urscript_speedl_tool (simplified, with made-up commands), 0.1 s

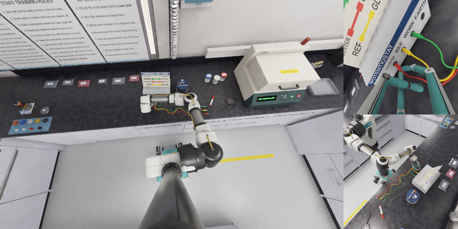R -213 1057 576, -1 75 66, 0 66 -75, 34, tips 0 54 155, 8 4 197, -7 4 197. Base. Camera 1109, 0 93 36, 100 0 0

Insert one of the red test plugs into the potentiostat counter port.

speedl(in_tool([0.001, -0.028, 0.016, 0.00, 0.00, 0.00]), a=5)
rq_move(193)
set_thumb([0.000, 0.000, 0.000])
set_index([0.000, 0.000, 0.000])
set_middle([0.000, 0.000, 0.000])
set_base([0.000, 0.000, 0.00])
